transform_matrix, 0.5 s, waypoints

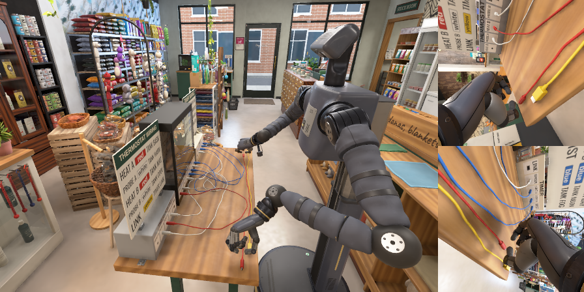R 374 -367 909, 1 -62 -78, 100 1 0, 7, tips 17 31 107, 18 63 108, 6 43 75, -10 40 66, -21 39 60. L 373 400 916, 1 62 -78, -100 3 0, 8, tips 18 -31 106, 18 -63 108, 6 -44 74, -10 -40 66, -21 -39 60. Base. Camera 388 901 1526, 10 -91 -41, -99 -11 0
right matrix: -0.004 1.000 0.006 0.374 0.785 0.007 -0.620 -0.367 -0.620 0.003 -0.785 0.909; gripper: 0.007; thumb: 0.017 0.031 0.107; index: 0.018 0.063 0.108; middle: 0.006 0.043 0.075; ring: -0.010 0.040 0.066; little: -0.021 0.039 0.060
left matrix: -0.021 -1.000 0.014 0.373 -0.784 0.025 0.620 0.400 -0.620 0.002 -0.785 0.916; gripper: 0.008; thumb: 0.018 -0.031 0.106; index: 0.018 -0.063 0.108; middle: 0.006 -0.044 0.074; ring: -0.010 -0.040 0.066; little: -0.021 -0.039 0.060
base: 0.000 0.000 0.000

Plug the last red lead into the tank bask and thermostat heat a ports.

right matrix: -0.005 1.000 0.005 0.373 0.785 0.007 -0.620 -0.368 -0.620 0.001 -0.785 0.907; ring: -0.010 0.040 0.067; little: -0.021 0.039 0.059
left matrix: 0.000 -1.000 -0.002 0.369 -0.785 -0.001 0.620 0.409 -0.620 0.002 -0.785 0.904; thumb: 0.018 -0.031 0.107; index: 0.018 -0.063 0.107; middle: 0.006 -0.044 0.073; ring: -0.010 -0.041 0.065
